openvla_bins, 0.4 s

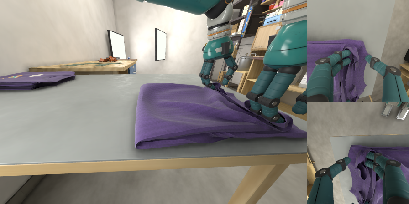R 248 16 191, 28 87 41, -96 27 7, 36, tips 0 -27 146, 12 26 146, -12 26 146. L 239 -71 379, 27 87 42, 96 -26 -7, 36, tips 0 27 145, 12 -26 147, -12 -26 147. Base. Head 15 25. Camera 140, 0 -91 -42

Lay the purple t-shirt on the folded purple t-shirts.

142 127 129 128 131 122 72 128 128 128 128 128 128 128 128 128 142 128 129 128 131 122 72 128 128 128 128 128 128 128 128 128 128 128 128 128 128
